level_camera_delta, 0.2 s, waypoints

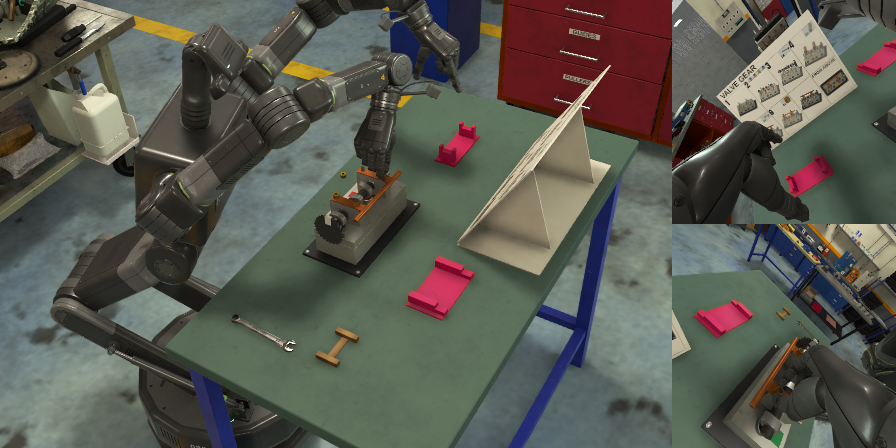R 21 1128 1426, 0 100 0, -40 0 -92, 2, tips 15 34 124, 16 59 125, 7 44 67, -10 42 60, -22 41 54. L 164 1058 1663, 0 100 0, -82 0 57, 67, tips 15 10 123, 16 -101 125, 6 -43 74, -10 -40 66, -21 -39 59. Camera 2119, -5 67 74, 100 7 0

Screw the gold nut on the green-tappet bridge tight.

R500499500500500500501t500499500i500501500m500500500l500500500 L487508496500491500479t500484501i500511500m500500500r500500499l500500500
